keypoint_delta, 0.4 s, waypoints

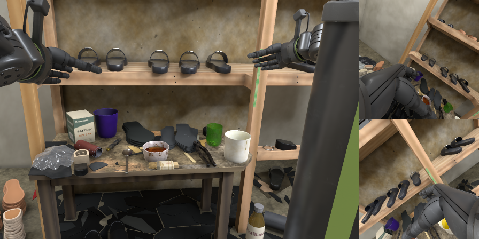R 213 92 823, -90 29 33, 38 16 91, 81, tips 13 -10 103, 18 89 104, 3 90 105, -11 90 102, -24 88 86. L -183 90 543, 64 31 70, 75 -3 -66, 81, tips 13 10 103, 18 -89 104, 3 -89 105, -11 -90 102, -24 -88 86. Camera 463, 1 33 94, 100 -3 0

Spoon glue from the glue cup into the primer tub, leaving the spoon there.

R500500500503501507497499493i496500500m500463488r500464495l502480506
